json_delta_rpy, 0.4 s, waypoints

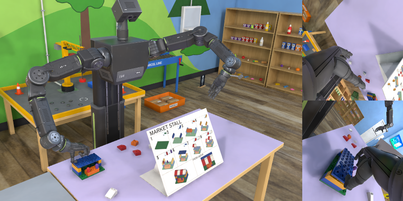R 277 -423 71, 18 24 -96, 3 97 25, 34, tips 13 7 93, 12 71 93, 5 37 62, -9 34 55, -18 33 50. L 496 309 301, 2 -80 -60, 53 -50 69, 81, tips 13 10 103, 18 -89 104, 3 -90 105, -11 -90 102, -24 -88 86. Base. Camera 1355 -1003 865, -67 64 -37, 68 73 3

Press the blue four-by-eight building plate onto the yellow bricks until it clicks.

{"right": {"position": {"x": 0.7, "y": -19.8, "z": -14.0}, "rotation": {"roll": 5.7, "pitch": -4.9, "yaw": -0.4}, "thumb": {"thumb_x": 0.0, "thumb_y": -0.3, "thumb_z": 0.0}, "index": {"index_x": -0.1, "index_y": 0.2, "index_z": 0.0}, "middle": {"middle_x": 0.0, "middle_y": 0.0, "middle_z": 0.1}, "ring": {"ring_x": 0.0, "ring_y": 0.0, "ring_z": 0.2}, "little": {"little_x": 0.3, "little_y": -0.9, "little_z": -0.6}}, "left": {"position": {"x": 0.2, "y": 0.7, "z": -0.5}, "rotation": {"roll": -0.3, "pitch": -0.1, "yaw": -0.3}, "index": {"index_x": 0.0, "index_y": 0.1, "index_z": 0.0}, "middle": {"middle_x": 0.0, "middle_y": 0.1, "middle_z": 0.0}}, "base": {"forward": -0.8, "left": 0.1, "turn_left": 0.0}}
